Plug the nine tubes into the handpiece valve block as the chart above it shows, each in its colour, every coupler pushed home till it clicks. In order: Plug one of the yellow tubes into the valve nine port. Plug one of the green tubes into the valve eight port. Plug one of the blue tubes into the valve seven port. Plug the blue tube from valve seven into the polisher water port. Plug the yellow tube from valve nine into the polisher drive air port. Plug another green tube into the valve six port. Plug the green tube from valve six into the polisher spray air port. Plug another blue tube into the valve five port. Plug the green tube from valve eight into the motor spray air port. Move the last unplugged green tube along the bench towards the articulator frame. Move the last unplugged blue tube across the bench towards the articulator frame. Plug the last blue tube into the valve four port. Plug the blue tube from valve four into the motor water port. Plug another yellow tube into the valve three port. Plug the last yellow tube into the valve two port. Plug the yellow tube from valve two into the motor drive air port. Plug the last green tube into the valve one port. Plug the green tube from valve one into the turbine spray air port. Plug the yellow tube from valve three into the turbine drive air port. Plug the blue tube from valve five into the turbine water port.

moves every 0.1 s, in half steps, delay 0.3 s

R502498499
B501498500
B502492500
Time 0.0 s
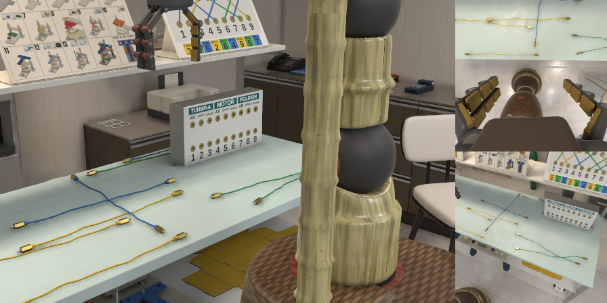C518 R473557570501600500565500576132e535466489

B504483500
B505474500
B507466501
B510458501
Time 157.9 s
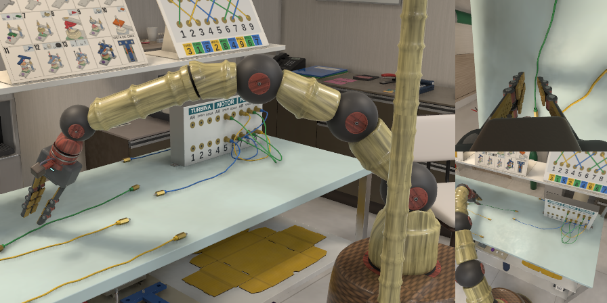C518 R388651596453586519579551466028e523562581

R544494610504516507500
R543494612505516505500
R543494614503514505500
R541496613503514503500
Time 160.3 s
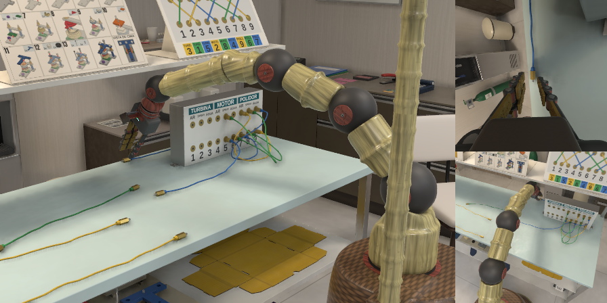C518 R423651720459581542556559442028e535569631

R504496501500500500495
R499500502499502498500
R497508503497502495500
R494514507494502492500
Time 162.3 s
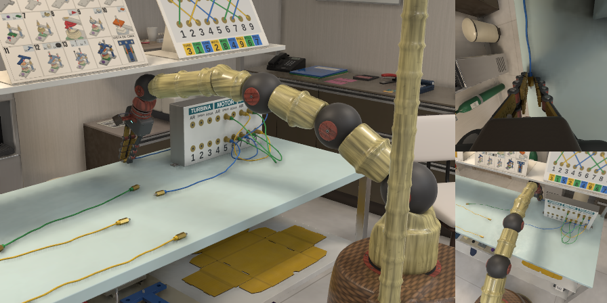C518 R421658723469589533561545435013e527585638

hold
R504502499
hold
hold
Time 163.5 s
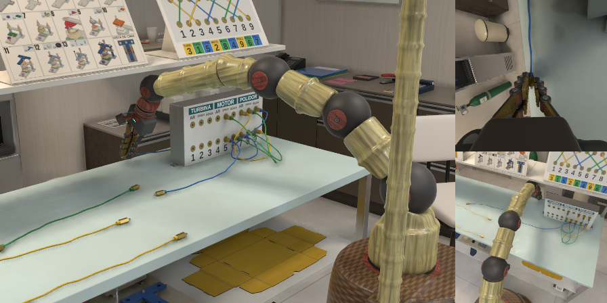C518 R422653719462583540557555440011e531574633

R493490384497486497500
R493482384497486497500
R494472386497486497500
R496460389497486497500
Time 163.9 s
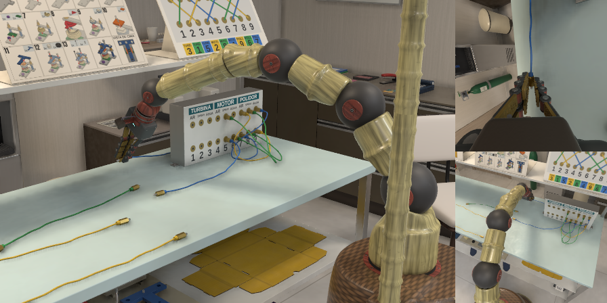C518 R421650698458582539561558445011e537561621

R497450391497486497500
R497444393497486497500
R497440393497484497500
R497442393497484497500
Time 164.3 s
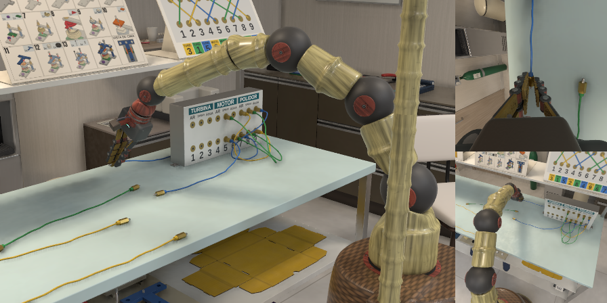C518 R420644675455583534567556451011e540553610

R497440393497486497500
R497442393495486496500
R501448392497486497500
R507458392497486497500
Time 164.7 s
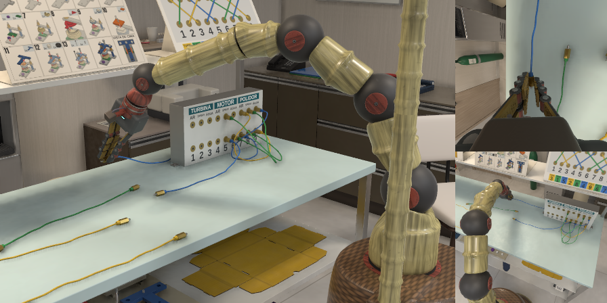C518 R418632650453584528573554458011e547544598

R517472388497486495500
R524480386497484495500
R530490384497484497500
R532494384499486498500
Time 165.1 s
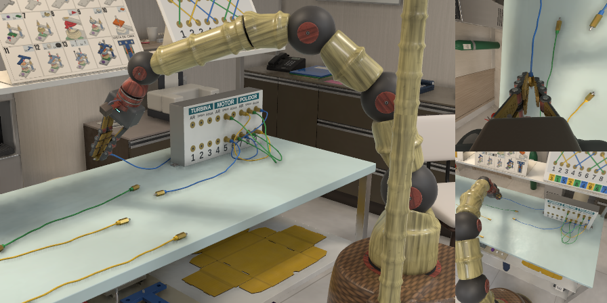C518 R419625631453585523577552464011e550540592

R534496385499486498500
R534500387497486495500
R535508391497484495500
R539522397497486497500
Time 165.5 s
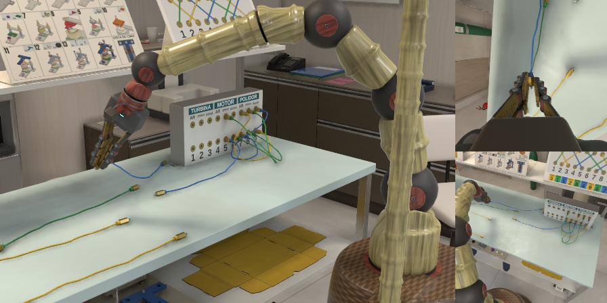C518 R425623604452586517582551473011e559534582

R545542407497486497500
R549556414497486497500
R549568420499484496500
R550572425499486496500
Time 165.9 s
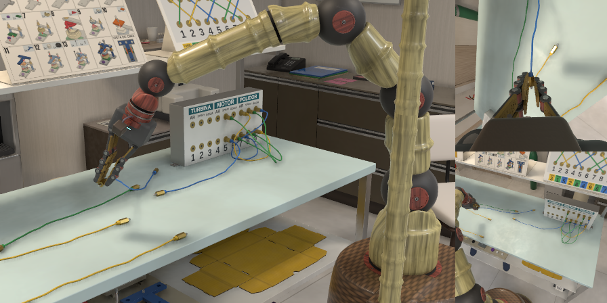C518 R432627585453587512585549480011e563532578

R546568432499488498500
R539562442499490498500
R525554461499492498500
R512546479
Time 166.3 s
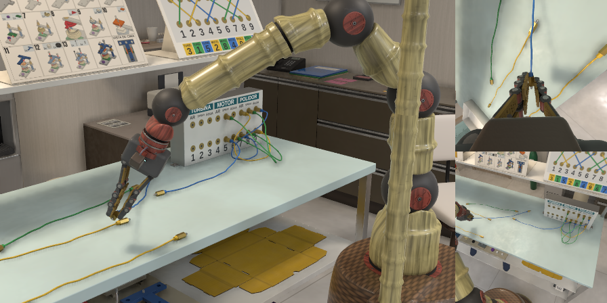C518 R442643567454589507588547489011e567533573

R507538491498498499500
R503530497
R500518500
R502510501
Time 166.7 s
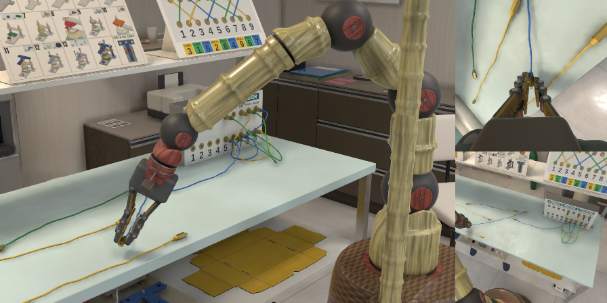C518 R445653561455589505589545492011e565535571

R502502501
hold
hold
hold
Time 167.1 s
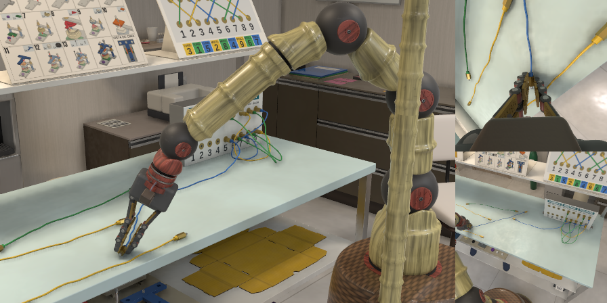C518 R445657561455589505589545492011e563536571

hold
R502496501500498500512
hold
hold
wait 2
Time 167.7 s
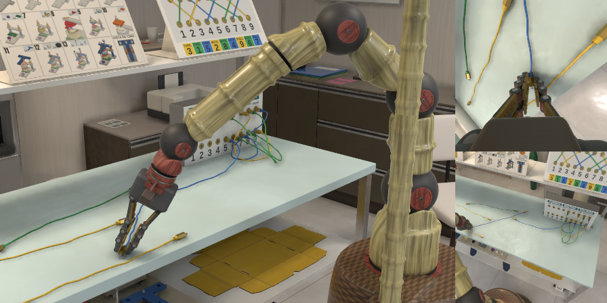C518 R445657561455589504589545493011e562536571

hold
R504494499
R506488500
R509478505
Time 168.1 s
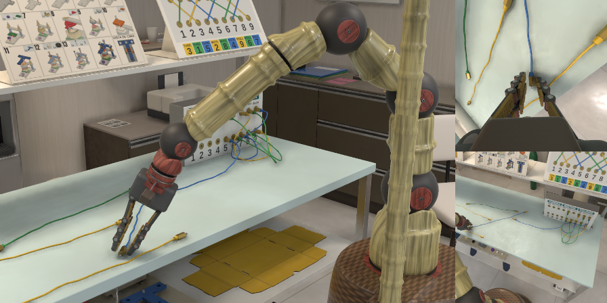C518 R445657561455589504589545493023e562536571

R512468516
R513466537501500498521
R510472561502500494500
R505478587500500492500
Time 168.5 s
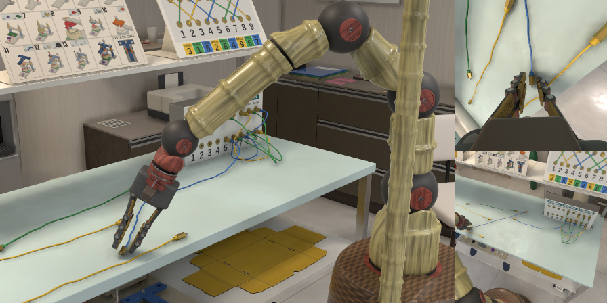C518 R446654562455589504589545493023e565535571

R499484606501500490500
R499488616501500488500
R498490618503500488500
R501492616503500488500
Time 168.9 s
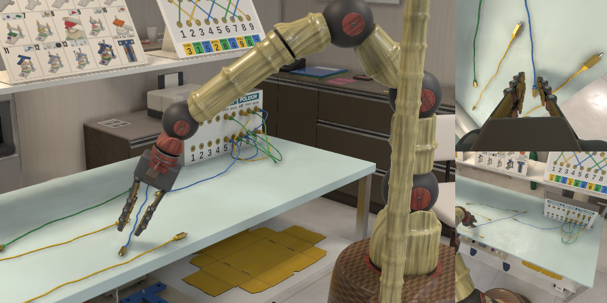C518 R447650576459591504591542493030e566533575

R501494616503500490500
R500494618503498490500
R500496618505498489500
R500496618505500489500
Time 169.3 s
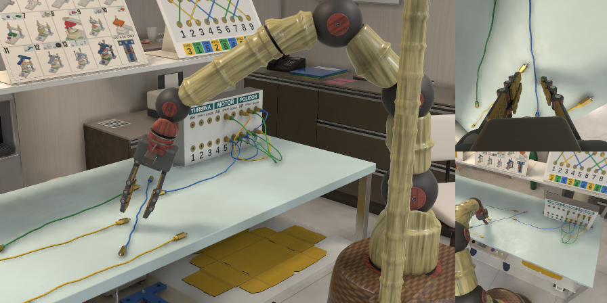C518 R447649600467594505594534494044e563534583

R501496616505500489500
R500496618503500490500
R498494618503498490500
R500494618503498488500
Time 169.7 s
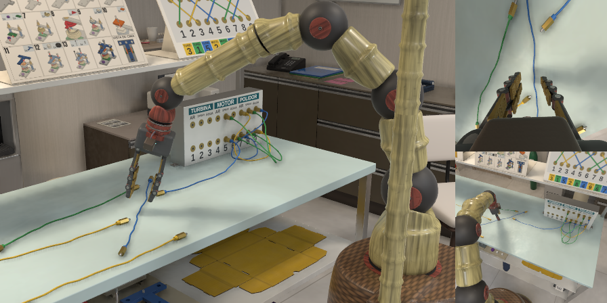C518 R446649627475597506597525496044e555538594

R501494616505498489500
R501494615505500491500
R500496610505500491500
R502502596505500491500
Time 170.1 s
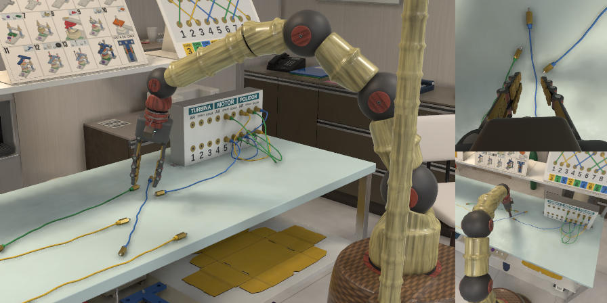C518 R446648648482598506598518497044e550543603

R502512575505498491500
R501516548504498493500
R502516523504500495500
R500510506
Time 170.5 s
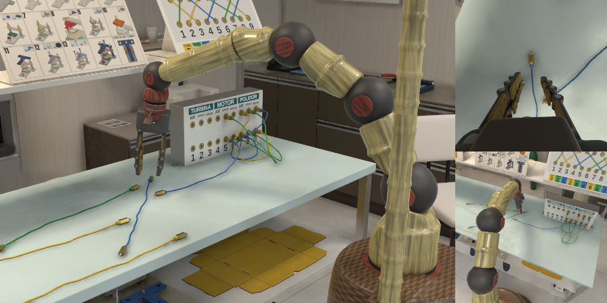C518 R445649670489599508599512498044e543550614

R502502499
hold
hold
hold
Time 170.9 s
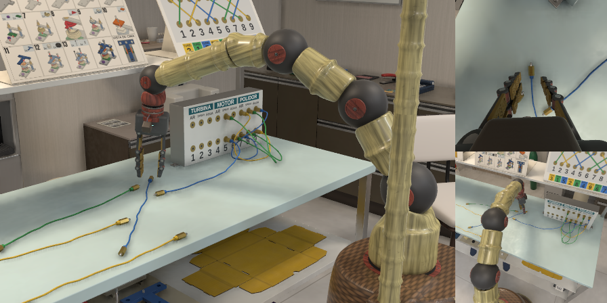C518 R445652675492599510600508498044e539555617

hold
hold
R502496499
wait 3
R501502502499500498480
R500508506499500496500
R502516509499500496500
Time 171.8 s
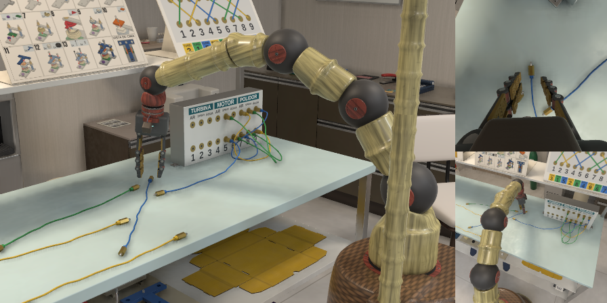C518 R445652674492599510600508498044e539555617

R502518507499500496500
R503516505
R502516501
R502512501
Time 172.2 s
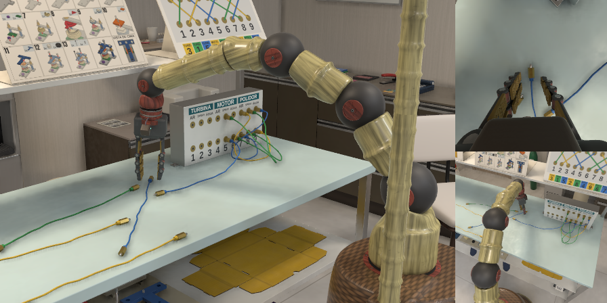C518 R445655676495599509600506498042e537557618

R502506499
R502504501
R502504501498500499476
hold
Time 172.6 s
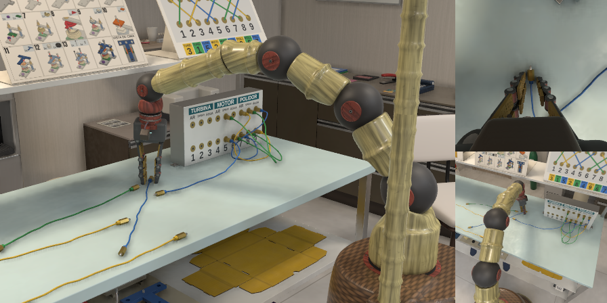C518 R445658676495599509600505498024e536559619

hold
hold
hold
hold
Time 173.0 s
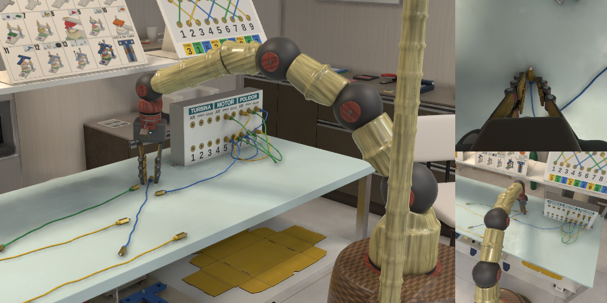C518 R445658676496600508600504498024e535560620

hold
hold
R502502499
hold
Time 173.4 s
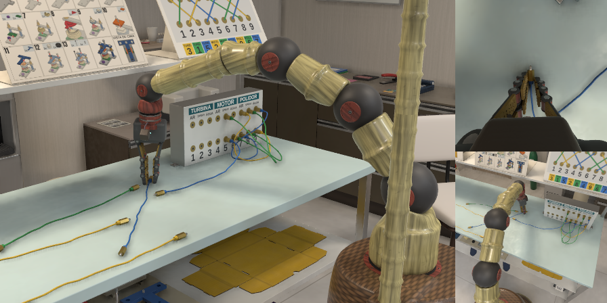C518 R445659676496600508600504498014e535560620

hold
hold
R502492499499500502500
R504482499
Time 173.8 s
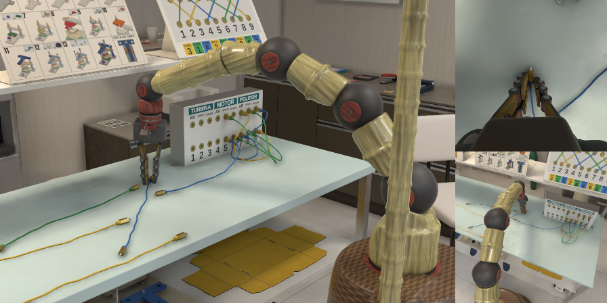C518 R445659676496600509600504498013e535560620

R514462496501498504500
R525444491501496504500
R544426485501490502500
R561420484502484499500
R574422489502478499500
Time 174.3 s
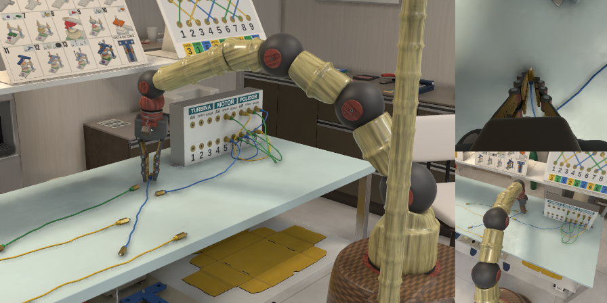C518 R446655675494599509600506499013e537558619

R584428498503476497500
R590442521501474496500
R591454540501474496500
R593470559503474497500
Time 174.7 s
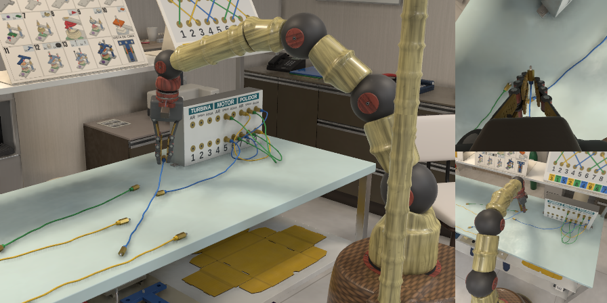C518 R458640673492599510599507512013e549545613

R595478570505474497500
R593486576505474497500
R590490579505474497500
R585500584505474497500
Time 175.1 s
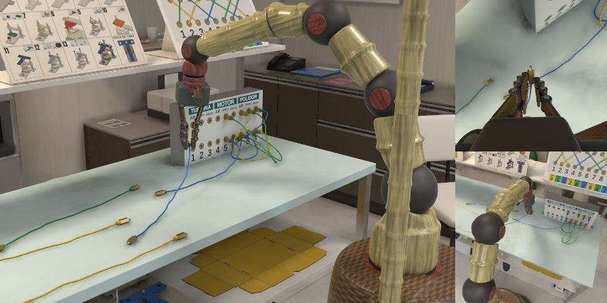C518 R479631683491599510594505532013e565536612

R577508588505474497500
R572518593505474497500
R567524596505474497500
R557530593506476500500
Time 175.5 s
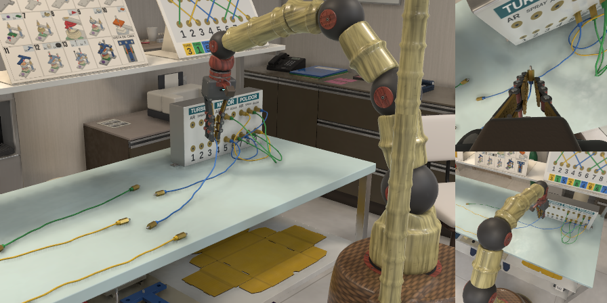C518 R496631700490599511587503550013e572535618

R542536587506476500500
R516544575506476500500
R493548562504478499500
R477542545504484499500
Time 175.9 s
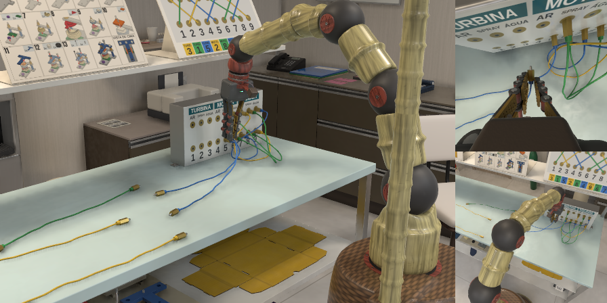C518 R507638719489599512576501565013e573540628

R472530532504490501500
R478514519
R487502509
hold
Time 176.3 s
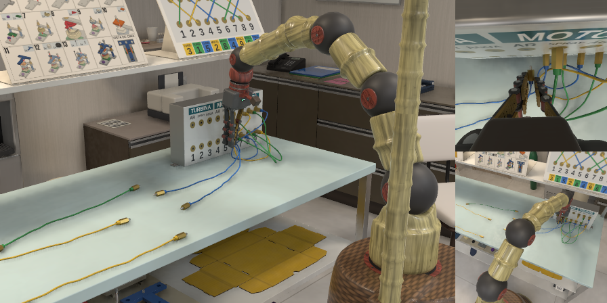C518 R504647730488599512568500574013e569548638

hold
R501496498
hold
hold
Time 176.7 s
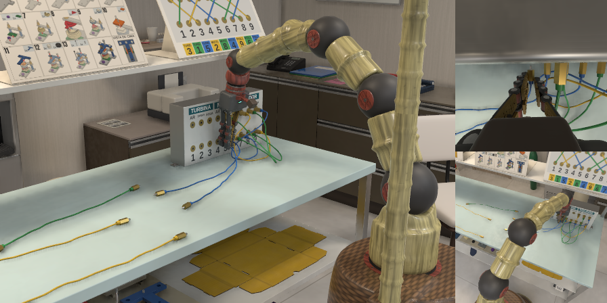C518 R503648732487598512567500574013e568549639

hold
hold
R499496496
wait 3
R498496501
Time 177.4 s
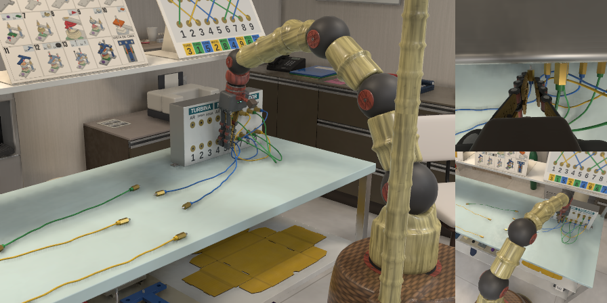C518 R502648732487598512568500574013e568549639

R495496503
R495496505
R495494505
R495488505
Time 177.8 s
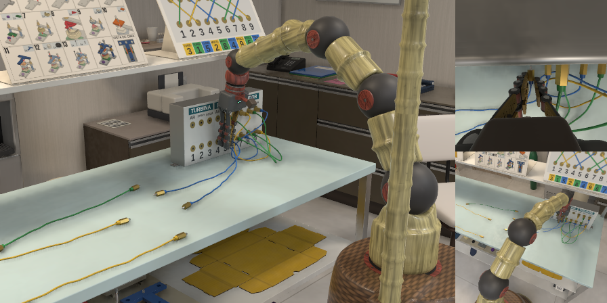C518 R502648732487598512568500574013e567550639

R494480507
R492480508
R491484510
R491490510
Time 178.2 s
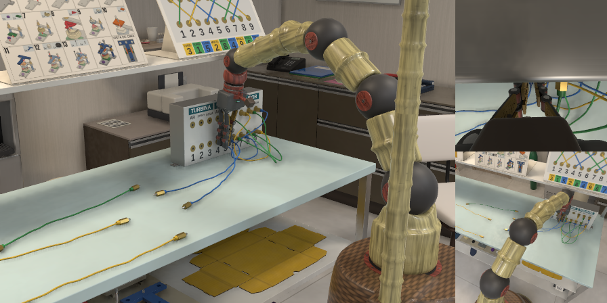C518 R501647733488599511567500574013e566551641

R491492510
R491494510
R492496508
R494496507
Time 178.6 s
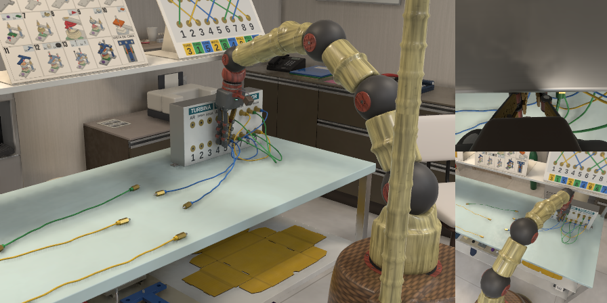C518 R500647733488599511567500574013e565552642

hold
R492496508
R491496510
R489494511
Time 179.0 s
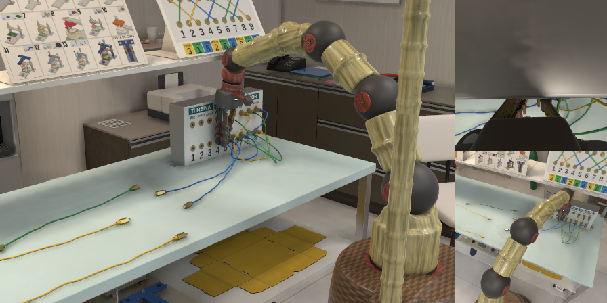C518 R500647734488599511567500574013e565553642

hold
hold
R497494503
R503496497
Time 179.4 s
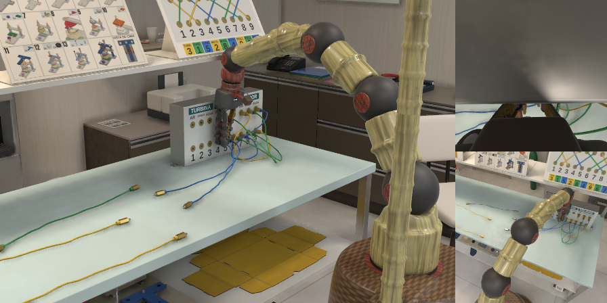C518 R500647734489599510567500574013e564554643

R504496495
hold
R503494497
hold
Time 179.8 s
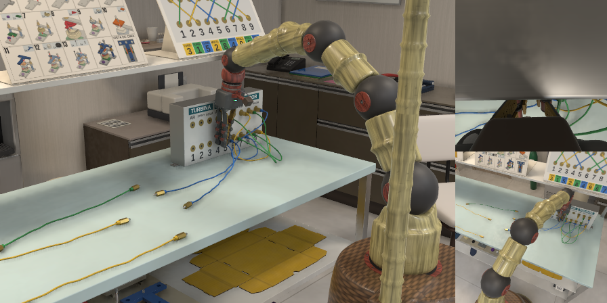C518 R500647734488598512567500574013e565552642

hold
hold
R503494497501500502510
hold
hold
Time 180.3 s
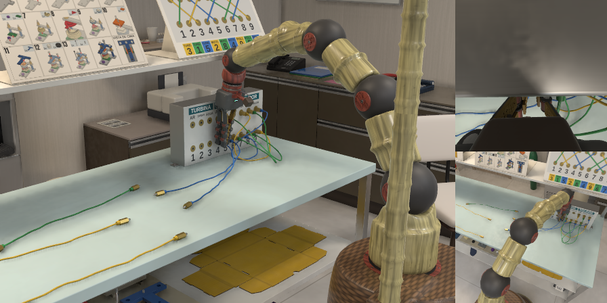C518 R500647734487598512567500574013e566551641

hold
hold
hold
hold
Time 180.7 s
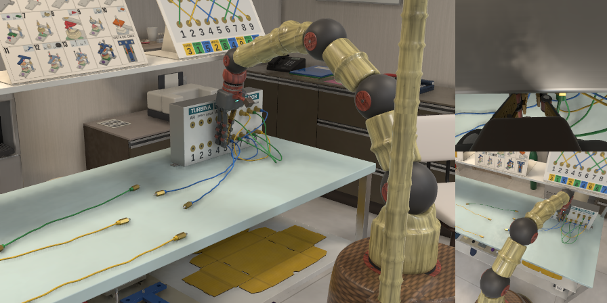C518 R500647734486598512567500574013e566551641

hold
R501494496
R504486495
R507474490
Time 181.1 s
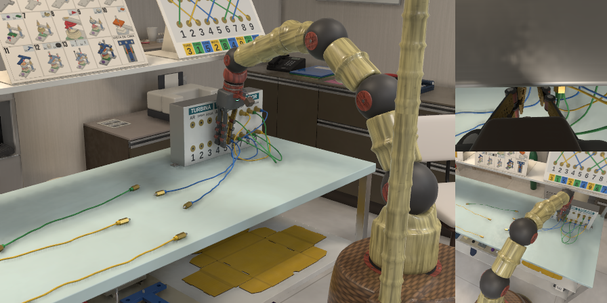C518 R500647734486598513567500574023e566551640

R513462483500498500500
R515450469500494500521
R513442454499488498500
R503440438499478498500
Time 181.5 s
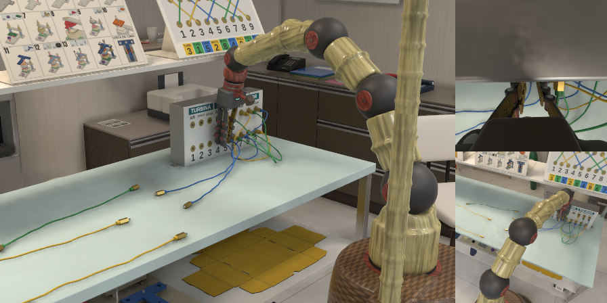C518 R501644733486598513567500574023e568548638

R493444428499468498500
R485450421499464498500
R479450419499462498500
R479456419499460498500
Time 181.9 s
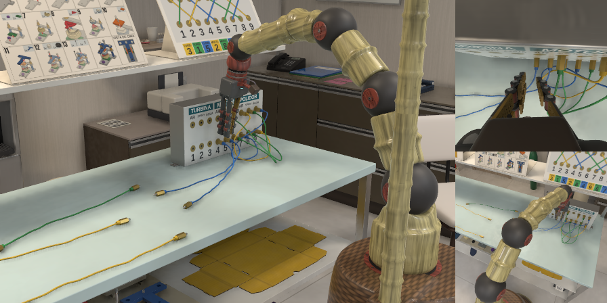C518 R503634725486598511561500579023e571543632

R478462421499458498500
R481480420499460498500
R478498421498460499500
R480520422497460497500
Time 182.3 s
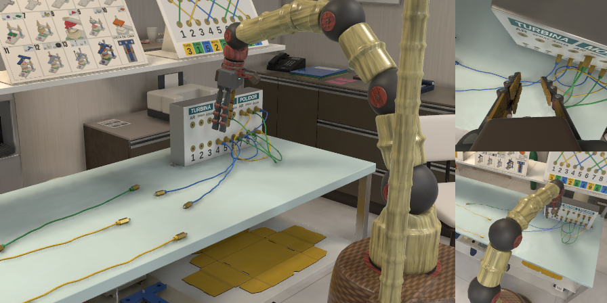C518 R498624707485599507534499594044e574535620

R480534424499460498500
R480544422499460498500
R482546422498460499500
R482544422498460499500
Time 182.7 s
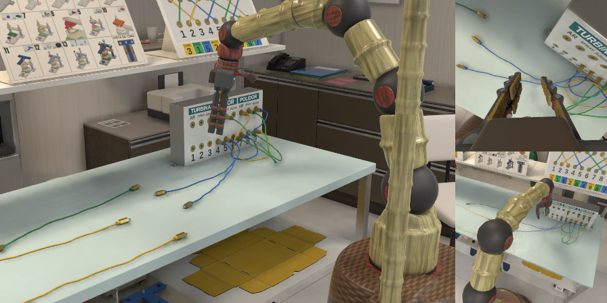C518 R494624693485599502510499600044e574533615

R482546422501462498500
R480544422501462498500
R480540422501460498500
R481532420500460500500
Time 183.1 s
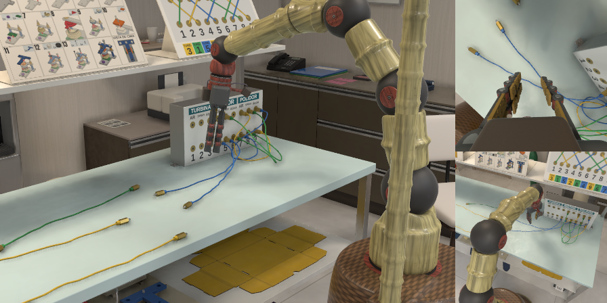C518 R490635675487599497478500597044e572533609

R482524416500460500500
R481516414498462499500
R479510413499462498500
R478508415501460498500
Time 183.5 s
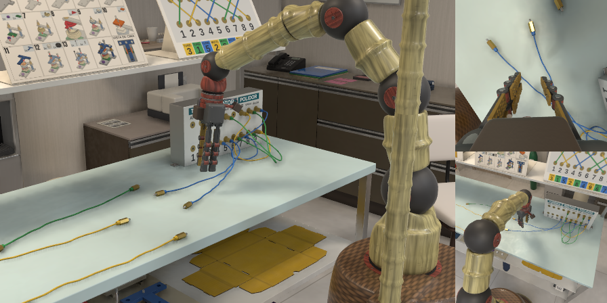C518 R485644659489599495451499587044e570533604

R481510418500460500500
R486516432500462500500
R491520452500466500500
R495522474500472500500
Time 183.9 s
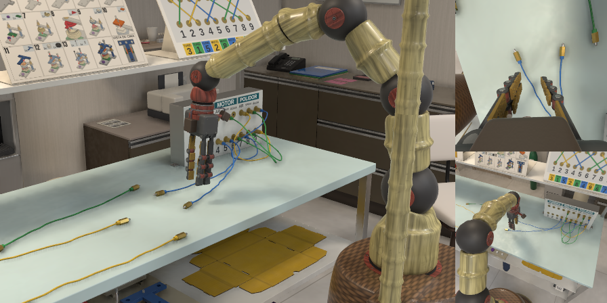C518 R480647641493599493429500570044e568533599

R499518489500482500500
R501510498500490500500
hold
hold
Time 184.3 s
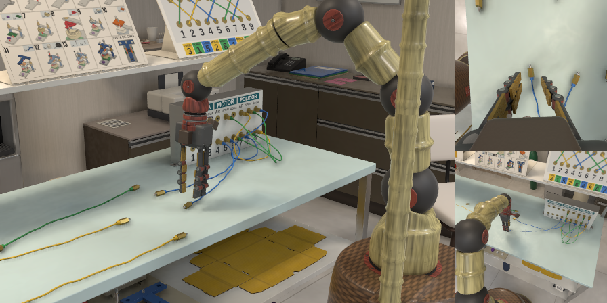C518 R478651632495600492416500554044e566534598

hold
Re493494504
hold
hold
R504502501500500500480
